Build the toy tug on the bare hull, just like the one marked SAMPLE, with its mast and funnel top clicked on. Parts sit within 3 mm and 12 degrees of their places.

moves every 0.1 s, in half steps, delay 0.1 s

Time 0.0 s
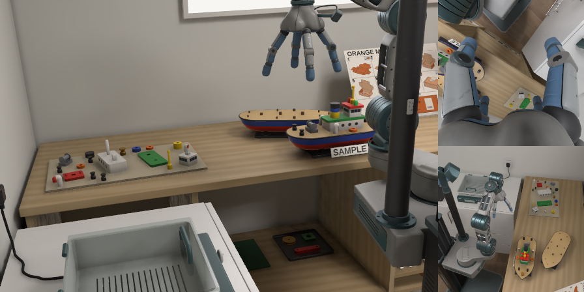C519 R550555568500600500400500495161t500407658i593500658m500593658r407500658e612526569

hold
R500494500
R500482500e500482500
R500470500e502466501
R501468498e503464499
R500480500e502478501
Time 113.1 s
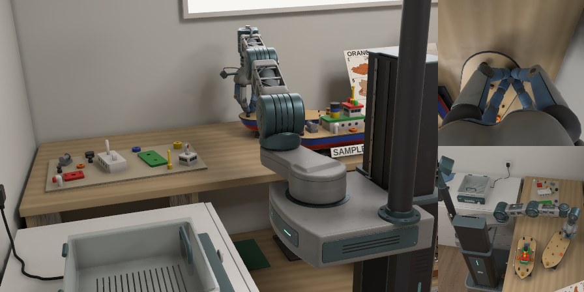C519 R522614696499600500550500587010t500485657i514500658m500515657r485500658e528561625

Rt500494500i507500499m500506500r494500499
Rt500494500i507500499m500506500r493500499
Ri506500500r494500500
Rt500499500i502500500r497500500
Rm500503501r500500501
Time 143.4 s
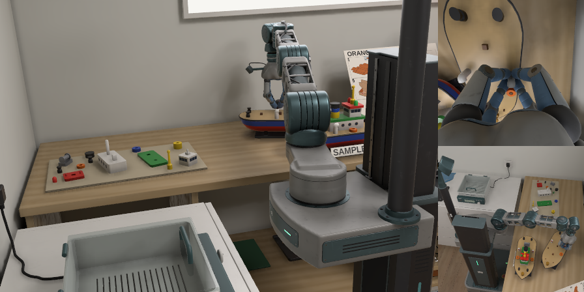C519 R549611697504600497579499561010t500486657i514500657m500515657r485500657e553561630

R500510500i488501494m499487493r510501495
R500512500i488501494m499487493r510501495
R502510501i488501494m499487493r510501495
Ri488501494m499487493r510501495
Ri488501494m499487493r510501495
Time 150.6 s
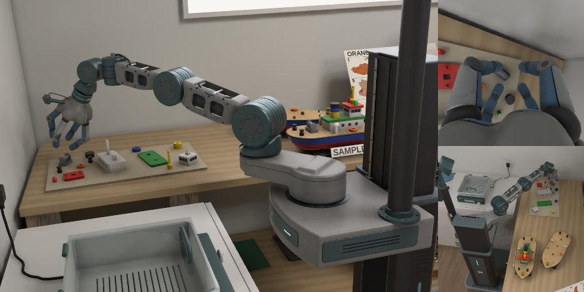C519 R368614624450585513525500597051t500465657i532500658m500535657r463500657e465567584

Ri486500495
Ri487500494
Ri487500493
Ri487500493
Ri488500492
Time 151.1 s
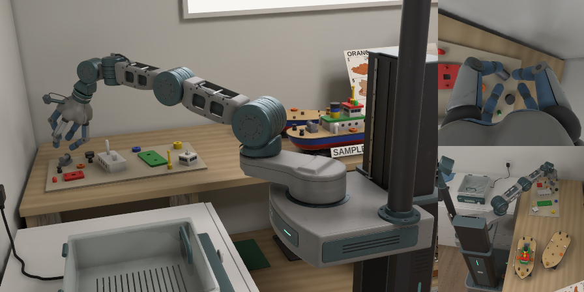C519 R368614624450585513525500597050t500465657i511500649m500535657r463500657e465567584

Ri488500492
Ri489500491
Ri489500491
Ri494500499
Ri490500490
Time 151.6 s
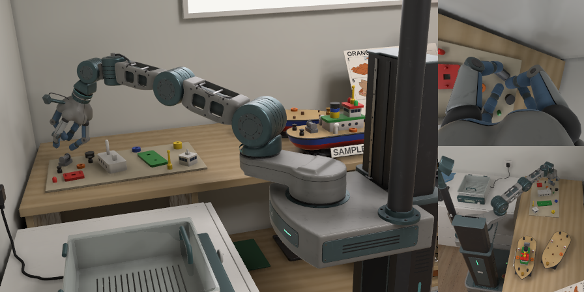C519 R368614624450585513525500597050t500465657i495500637m500535657r463500657e465567584

Ri491500490
Ri491500489
Ri492500489
Ri492500489
Ri493500488
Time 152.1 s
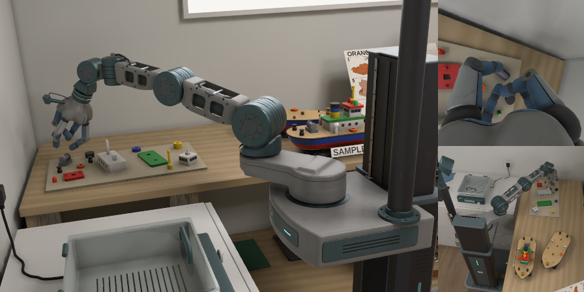C519 R368614624450585513525500597050t500465657i483500624m500535657r463500657e465567584

Ri494500489
Ri496500491
Ri498500493
Ri499500494
Ri500500495
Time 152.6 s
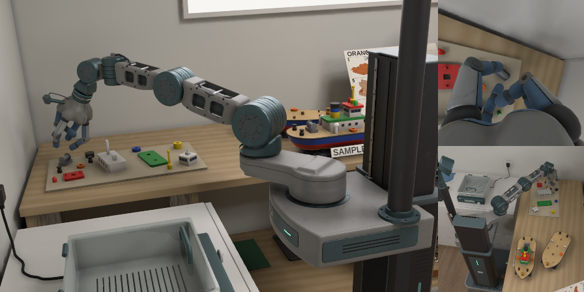C519 R368614624450585513525500597050t500465657i475500609m500535657r463500657e465567584

Ri500500495
Ri500500495r506500501
Ri500500495
Ri501500495r514500495
Ri501500495r514500495
Ri501500496r514500495
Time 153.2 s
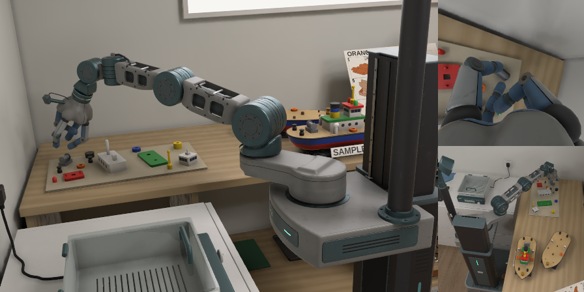C519 R368614624450585513525500597050t500465657i476500601m500535657r473500656e465567584

Rr513500494
Rr513500493
Rr513500493
Rr512500492
Rr512500492
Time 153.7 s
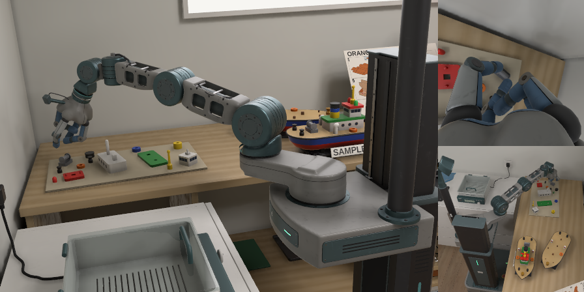C519 R368614624450585513525500597050t500465657i477500598m500535657r492500647e465567584

Rr511500491
Rr510500491
Rr509500492
Rr506500498
Rr508500495
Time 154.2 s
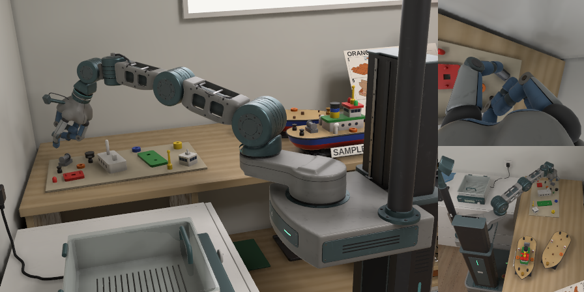C519 R368614624450585513525500597050t500465657i477500598m500535657r508500634e465567584

Rr508500494
Rr508500492
hold
Rr504500496
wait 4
R499518502
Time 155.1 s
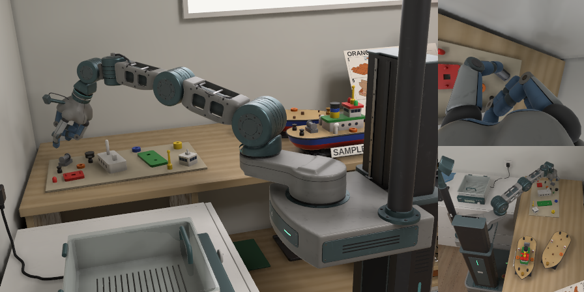C519 R368614624450585513525500597050t500465657i477500597m500535657r514500630e465567584

R499536502
R499544502
R498540499498500499500
R500536500
R500532500
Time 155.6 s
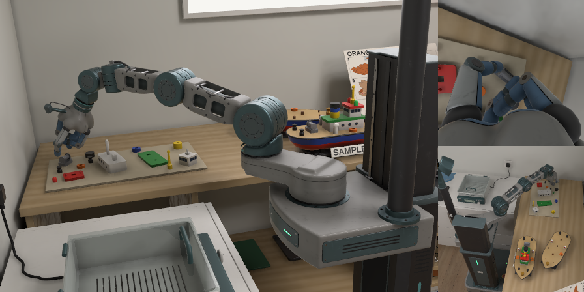C519 R368623625450586513525500597050t500465657i477500597m500535657r514500630e465568585

R502526501e504508505
R500520500
R500512500
R501504498
hold
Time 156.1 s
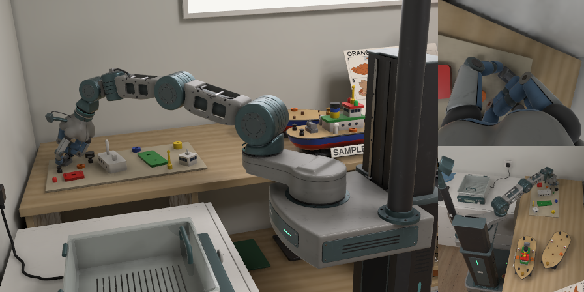C519 R368629625450586513525500597050t500465657i477500597m500535657r514500630e465570585

hold
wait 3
R498500499
hold
hold
hold
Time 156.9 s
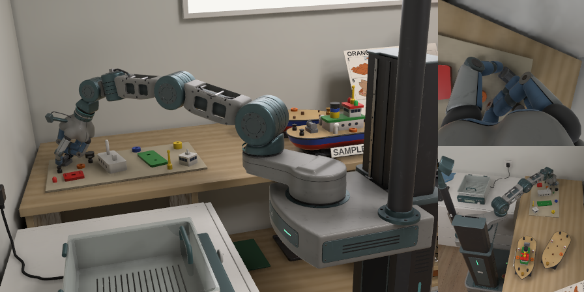C519 R368629624450586513525500597050t500465657i477500597m500535657r514500630e465570585

Rt500504501m500497500
hold
hold
Rt500504501m500497501
hold
Rt500504501m500497501
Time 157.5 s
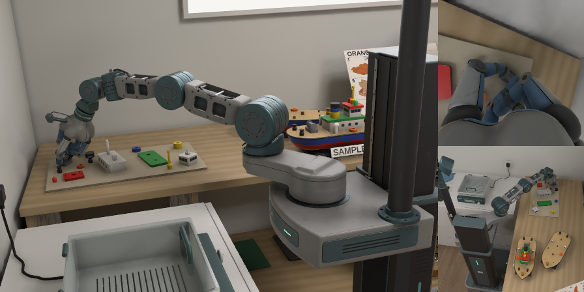C519 R368629624450586513525500597042t500471659i477500597m500531658r514500630e465570585

Rt500505500
Rt500506499m500497500
Rt500507499
Rt500507498m500497500
Rt500507498
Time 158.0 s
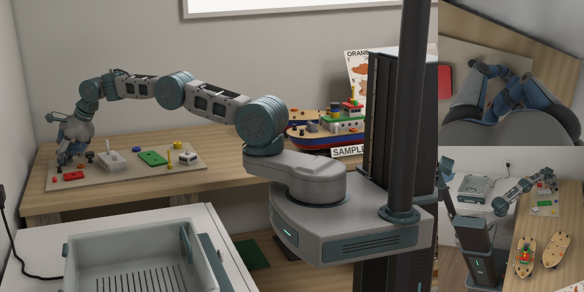C519 R368629624450586513525500597033t500477659i477500597m500530659r514500630e465570585

R500500500t500508497m500497500
R500500500t500509497
Rt500509496
R500496500t500510496
R502488501
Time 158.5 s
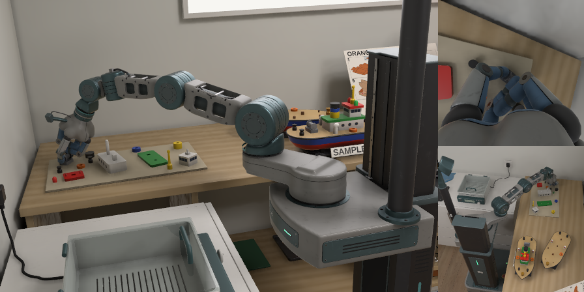C519 R368629624450586513525500597032t500481658i477500597m500532661r514500630e465570585

R504476500
R509466500
R515456502
R524450502
R535446503
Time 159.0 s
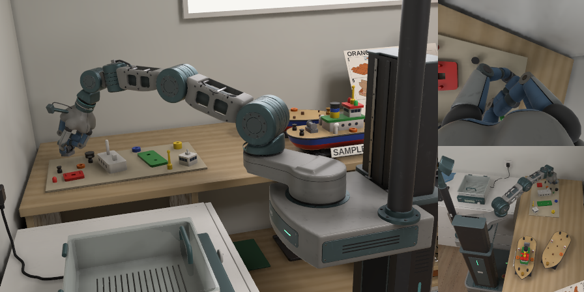C519 R370621625450586513525500597032t500484657i477500597m500535661r514500630e467565585

R545442505
R556448506
R567456507e564440508
R571466507501498498500e567446507
R576474508e570450506
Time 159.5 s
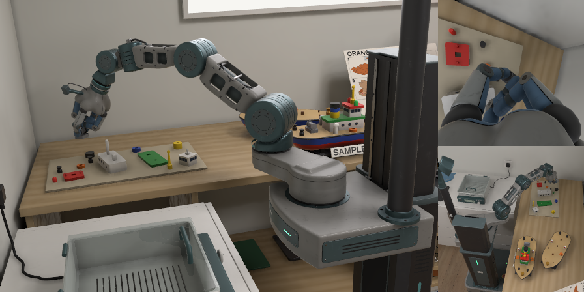C519 R387607627450585514525499597032t500484657i477500597m500535661r514500630e484545587

R577484506501496498500
R579490510
R579498510
R578504509501496498500
R578508507
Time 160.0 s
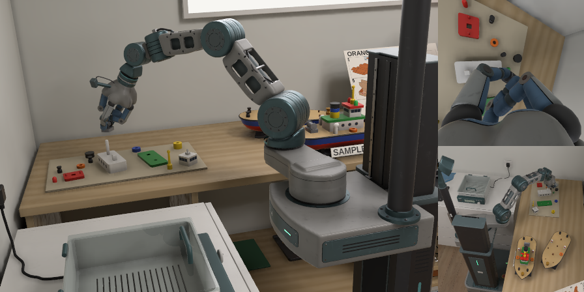C519 R408605629450585514523498597032t500484657i477500597m500535661r514500630e503534587

R578510509
R578516509
R576520508499498497500
R576522508
R575526509
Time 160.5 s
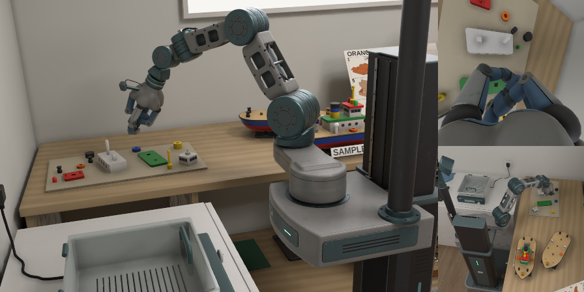C519 R426608631450586513521497598032t500484657i477500597m500535661r514500630e515529587

R575528509500500500500e553494504
R573532508
R570534509
R567536507498502499500
R561538506
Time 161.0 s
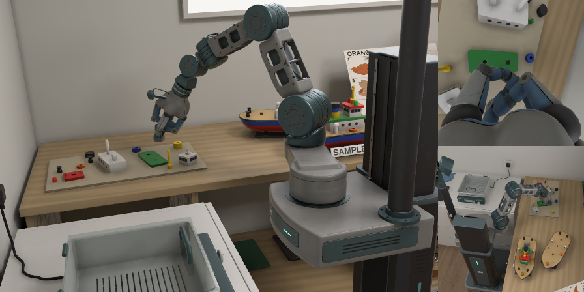C519 R446617633450586513522497598032t500484657i477500597m500535661r514500630e529527588

R553538507497504501500
R543536505496504500500
R530532503496504500500
R518528501
R508522502500502500500
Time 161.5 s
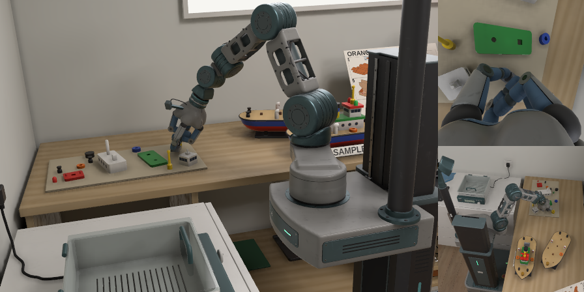C519 R458626634450586513525500597032t500484657i477500597m500535661r514500630e534527590

R502514501
hold
hold
Rt500496499m500503499
hold
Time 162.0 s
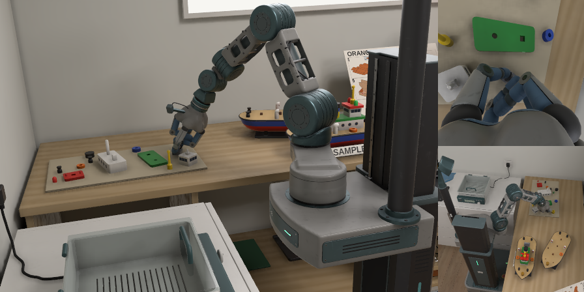C519 R458629635450586513525500597032t500484657i477500597m500535661r514500630e533527591

hold
R500500500t500496499m500503499
Rt500496499
Rt500495500m500503499
Rt500493501m500501499
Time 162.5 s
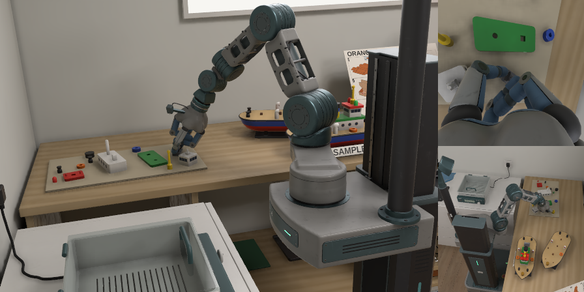C519 R458629634451586513525500597043t500477655i477500597m500539660r514500630e533527591

Rt500492502m500500499
Rt500492501m500498499
Rt500493501m500498499
Rt500493501m500498499
Rm500498499
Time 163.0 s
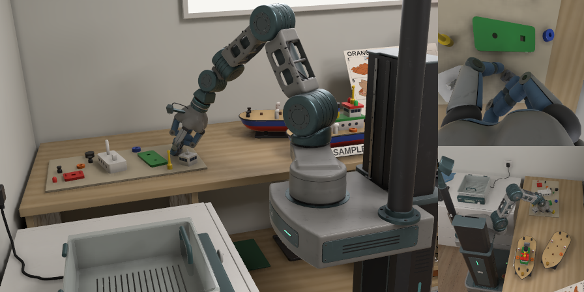C519 R458629634451586513525500597053t500467657i477500597m500539658r514500630e533527591

R500498500
R501486498
R503472499
R505458498
R505448498
